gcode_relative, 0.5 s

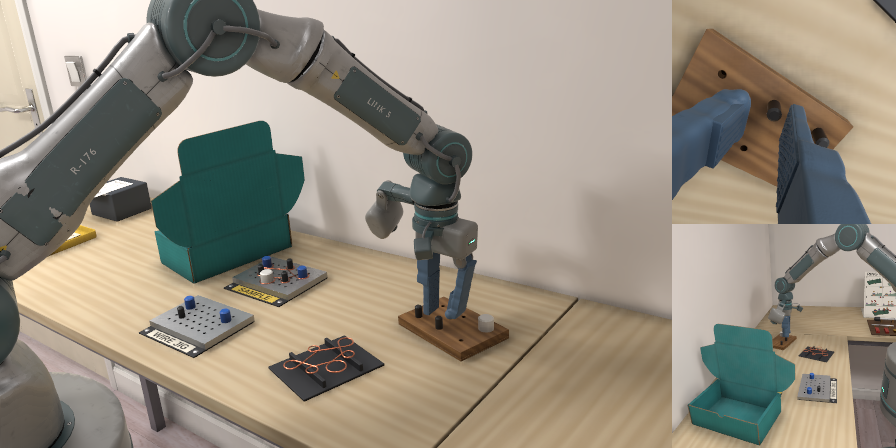R 639 -151 855, -1 7 -100, -14 99 7, 26. Base. Camera -92 -776 1372, 61 70 -36, 73 -68 -9

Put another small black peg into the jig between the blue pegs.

G91 G1 X-0.2 Y0.8 Z-5.7 A0.2 B0.2 C0.0 S26.0
